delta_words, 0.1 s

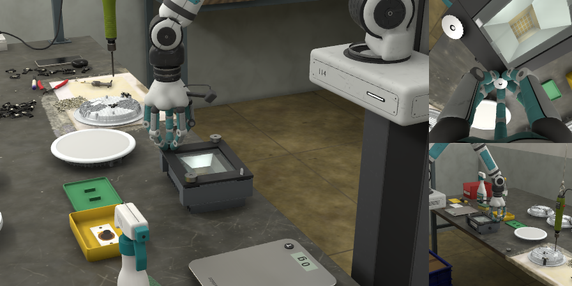R -102 628 1482, 0 100 0, -94 0 -34, 21, tips 0 -18 147, 17 -5 146, 11 15 146, -10 16 146, -18 -5 145. Camera 716, 0 39 92, 100 0 0

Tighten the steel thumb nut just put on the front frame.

R away 1 cw 26 close 15t500510494i488503493m492489493r507487493l512503494
